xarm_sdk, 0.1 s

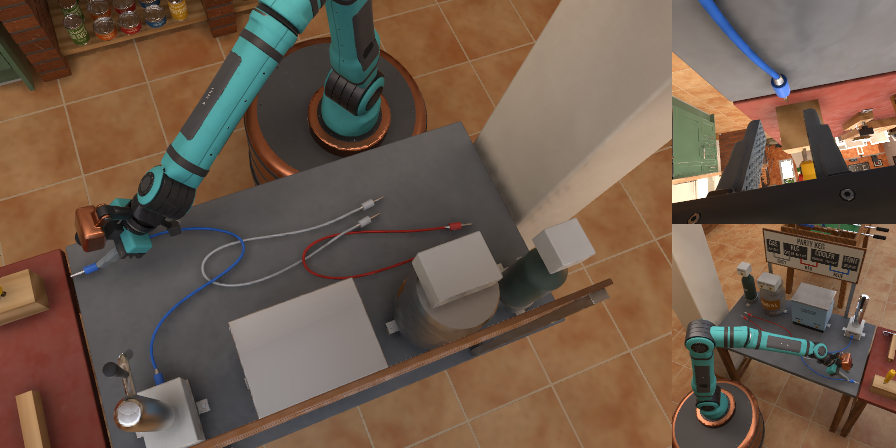R 209 -788 64, -14 -75 -64, 98 -19 0, 34. Camera 723 -667 1161, -25 26 -93, 59 80 7
arm.set_servo_cartesian([208.5, -788.1, 64.2, -179.7, 50.2, 79.5])
arm.set_gripper_position(266)

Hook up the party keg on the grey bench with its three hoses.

arm.set_servo_cartesian([207.2, -800.5, 52.0, -179.7, 50.1, 79.5])
